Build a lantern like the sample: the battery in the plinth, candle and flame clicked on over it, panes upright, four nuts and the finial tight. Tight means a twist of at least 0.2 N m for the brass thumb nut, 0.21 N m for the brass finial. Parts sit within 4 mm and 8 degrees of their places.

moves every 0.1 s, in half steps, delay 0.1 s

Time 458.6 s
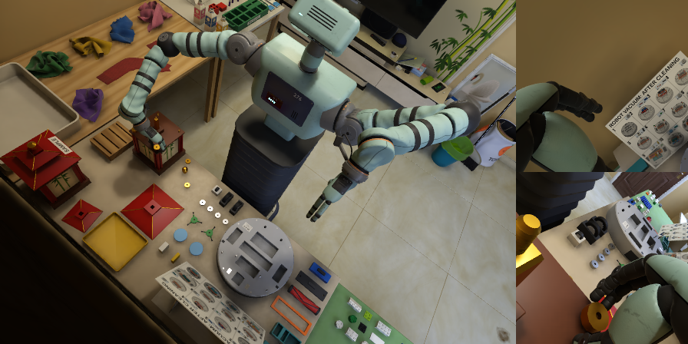C558 R454782431500600499593500464033t512516604i520562605m505562605e459708494 L580671330500600499561501579080t513510603i518411604m503410605e663623377

R502496499503474501500
hold
hold
hold
hold
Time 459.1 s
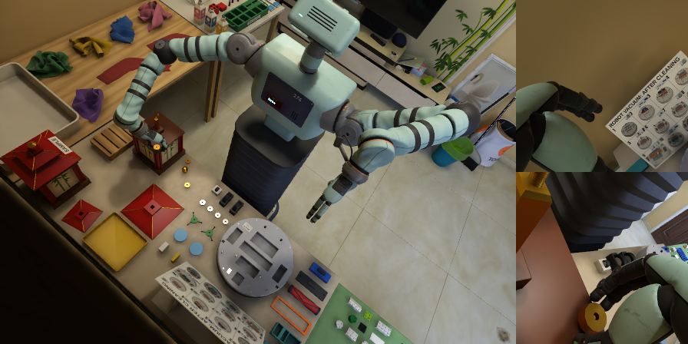C558 R454782431500600500599500484033t512516604i520562605m505562605e458708491 L580671330500600499561501579080t513510603i518411604m503410605e663623377

R502498499t500505500i500495500m500496500
R503498498m500495500
Rt500505500i500494500
R504496500t500505500i500494500m500495500
Rt500504500i500494500m500495500
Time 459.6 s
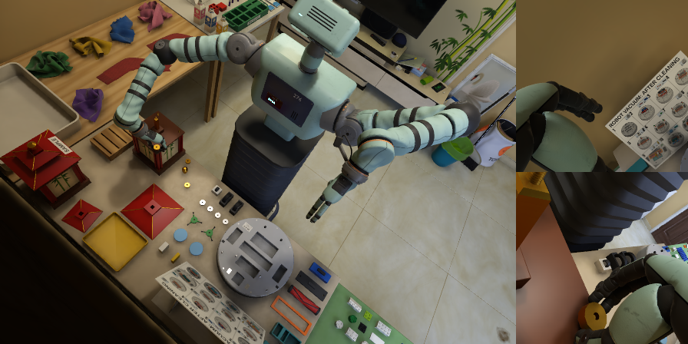C558 R455782430500600500599500484023t512521605i520556606m505557605e458708491 L580671330500600499561501579080t513510603i518411604m503410605e663623377

R502496503500508500500t500499500i500494500m500495500
R501498502500542500500i500499499m500495500
R501498502500580500500t501504499i500497499m500499500
R501498502498598501500t502511498i499495499m500498499
R499498503498600501500t502515496i499493498m500495497
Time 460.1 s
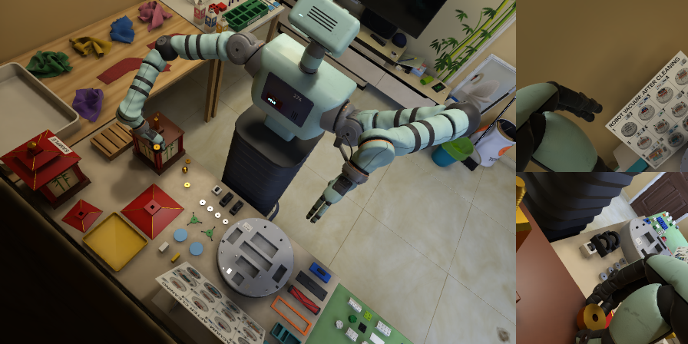C558 R455782430500600501589500454020t512520605i520553605m505553606e459707498 L580671330500600499561501579080t513510603i518411604m503410605e663623377

R499498503498600501500t502516496i499492498m500493497
R499498503500598500500t502514496e504454543
R499498503500586500500m499492497
R503498501498574501500i498492497e507486522
R506498498497570499500e537544543
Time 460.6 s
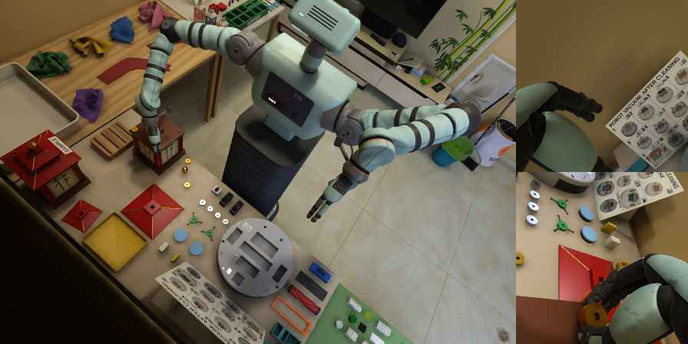C558 R455782430500600502511502401017t513524604i521552606m505554606e462698513 L580671330500600499561501579080t513510603i518411604m503410605e663623377

R504498500497582499500
R501498502498596501500e581614538
R499496503499602503500
R499496503500602504500
R501498502500602504500
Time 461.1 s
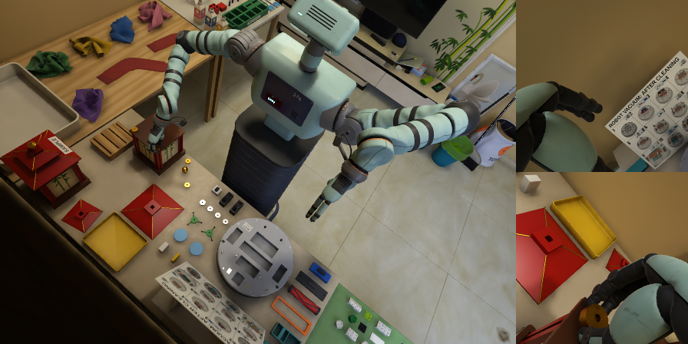C558 R455782430501600500433501426017t512523604i521552605m505554605e482726519 L580671330500600499561501579080t513510603i518411604m503410605e663623377

R501498502501602502500
R501498502501602502500
R501498502501592502500
R504496502501554502500
hold
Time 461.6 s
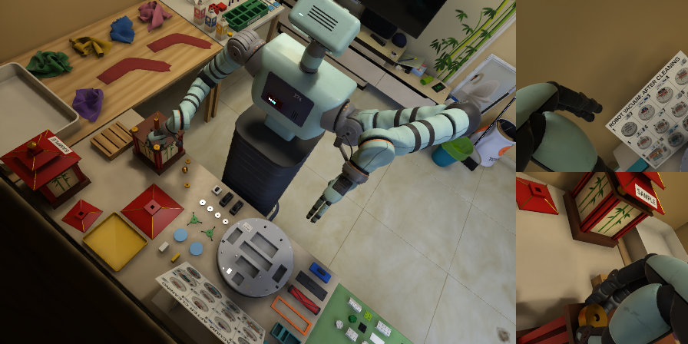C558 R454782430501600499400501505017t513523604i521552605m505554605e503749499 L580671330500600499561501579080t513510603i518411604m503410605e663623377

hold
R502498503
hold
Rt501509498i499494498m500494497
R501496502500498500500t500503500i500498500m500498500
